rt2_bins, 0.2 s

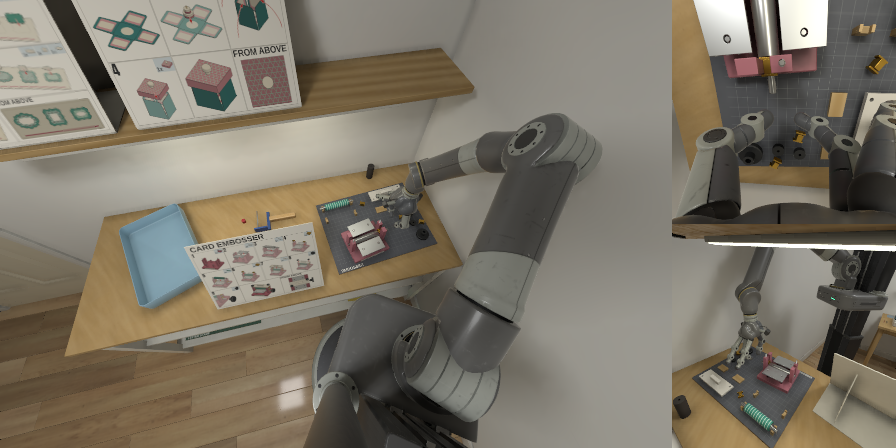R 578 126 96, -7 10 -99, 80 60 0, 27, tips 0 -26 176, 30 122 159, 0 24 178, -30 124 157. Base. Head 20 61. Camera 2 180 977, 46 17 -87, 35 -94 0

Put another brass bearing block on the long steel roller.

0 155 114 116 138 135 104 209 128 128 128 128 128 128 128 128 128 128 128 128 128 128 128 128 128
